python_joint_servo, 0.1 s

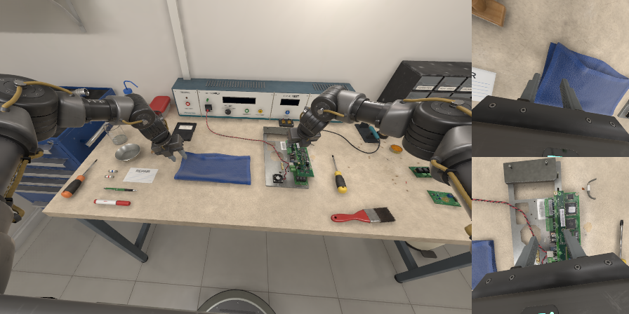R joints 89 22 -105 69 -57 -13 -53, 718 -210 961, 42 2 -91, 15 -99 5, 51. L joints 95 32 -126 77 -42 10 -30, 646 287 917, 20 -19 -96, 14 -97 22, 41. Torso joints 809. Camera 129 6 1504, 67 5 -74, 7 -100 0
right.servo_j([1.552, 0.377, -1.832, 1.200, -1.001, -0.229, -0.918])
right.gripper.move(0.051)
left.servo_j([1.660, 0.552, -2.204, 1.342, -0.734, 0.175, -0.530])
left.gripper.move(0.041)
torso.move(0.809)

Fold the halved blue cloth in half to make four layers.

right.servo_j([1.534, 0.383, -1.813, 1.132, -1.010, -0.203, -0.865])
left.servo_j([1.633, 0.543, -2.185, 1.303, -0.770, 0.204, -0.706])
left.gripper.move(0.044)
torso.move(0.812)
